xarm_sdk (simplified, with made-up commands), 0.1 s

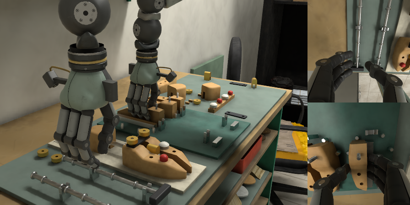R 577 10 953, 1 1 -100, -1 100 1, 32, tips 0 -26 145, 23 24 147, 0 24 147, -23 24 147. L 425 397 1037, 0 0 -100, -2 -100 0, 26, tips 0 23 145, 23 -21 147, 0 -21 147, -23 -21 147. Base. Camera 52 790 1320, 51 -79 -34, -84 -54 1
right.set_servo_cartesian([577.5, 9.8, 952.9, 179.2, 0.7, -179.4])
right.set_gripper_position(216)
right.move_thumb(0.0, -26.0, 144.9)
right.move_index(23.0, 23.7, 146.8)
right.move_middle(0.0, 23.6, 146.6)
right.move_ring(-23.0, 23.5, 146.8)
left.set_servo_cartesian([425.3, 397.3, 1037.4, 179.8, 0.1, -1.1])
left.set_gripper_position(175)
left.move_thumb(0.0, 23.0, 145.1)
left.move_index(23.0, -20.7, 146.8)
left.move_middle(0.0, -20.7, 146.8)
left.move_ring(-23.0, -20.7, 146.8)
base.move(0.0, 0.0, 0.0)

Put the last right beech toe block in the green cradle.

right.set_servo_cartesian([577.2, 9.8, 967.9, 179.2, 0.7, -179.4])
right.set_gripper_position(222)
right.move_thumb(0.0, -27.0, 144.9)
right.move_index(23.0, 23.9, 146.5)
right.move_middle(0.0, 23.8, 146.3)
right.move_ring(-23.0, 23.8, 146.5)
left.set_servo_cartesian([425.2, 397.4, 1037.4, 179.9, 0.1, -1.1])
left.move_thumb(0.0, 22.9, 145.2)
left.move_index(23.0, -21.1, 147.0)
left.move_middle(0.0, -21.1, 147.0)
left.move_ring(-23.0, -21.1, 146.9)
